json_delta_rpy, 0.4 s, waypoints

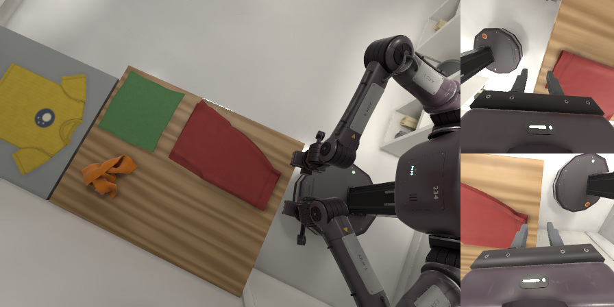R 451 -25 1012, 0 0 -100, -99 10 0, 40. L 457 144 1012, 0 0 -100, 99 -10 0, 40. Base. Camera 693 167 2011, 3 -19 -98, -99 -17 0

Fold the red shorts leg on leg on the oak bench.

{"right": {"position": {"x": 0.5, "y": -0.9, "z": -0.3}, "rotation": {"roll": 0.1, "pitch": 0.0, "yaw": 0.0}}, "left": {"position": {"x": 0.5, "y": -0.9, "z": -0.1}, "rotation": {"roll": 0.1, "pitch": 0.0, "yaw": 0.0}}, "base": {"forward": -3.1, "left": 57.1, "turn_left": -4.9}}
